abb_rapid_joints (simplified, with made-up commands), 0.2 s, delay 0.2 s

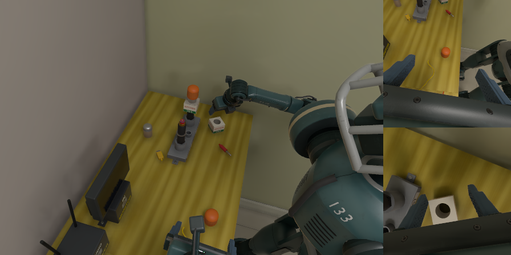R joints -36 51 43 123 -142 95 66, 281 -564 929, 18 -42 -89, -92 -39 0, 73. L joints 61 42 -39 112 -66 87 -39, 376 78 1130, -20 -74 -65, -96 27 -2, 110. Torso joints 424. Base. Camera 446 324 1719, -4 -70 -71, -100 -3 8
T_ROB_R: MoveAbsJ [-36.5,51.1,43.0,123.0,-142.0,95.4,66.2], v10, fine, tool0;
T_ROB_R: g_MoveTo 72.9;
T_ROB_L: MoveAbsJ [60.8,42.3,-39.2,112.3,-66.4,87.2,-38.9], v10, fine, tool0;
T_ROB_L: g_MoveTo 110.0;
Set_torso [424.4];
Set_base [0.0,0.0,0.0];

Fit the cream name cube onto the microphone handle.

T_ROB_R: MoveAbsJ [-35.3,51.2,37.9,126.5,-144.0,96.9,71.3], v150, fine, tool0;
Set_base [-0.2,0.1,0.0];
